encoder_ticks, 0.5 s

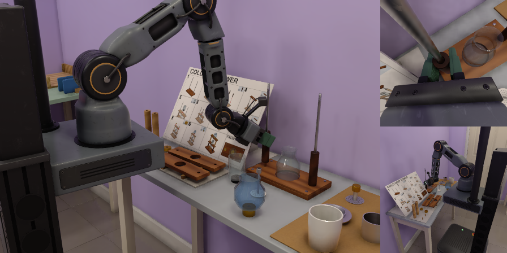R joints 4 51 121 12 -52 -2, 562 -70 113, 83 -23 -51, -27 -96 0, 22. Torso joints 548. Base. Camera -277 -985 588, 49 81 -33, 85 -52 -2
2098,2634,3424,2189,1461,2030,22,548,0,0,2048

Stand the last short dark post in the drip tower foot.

2098,2655,3413,2187,1450,2033,35,548,0,0,2048
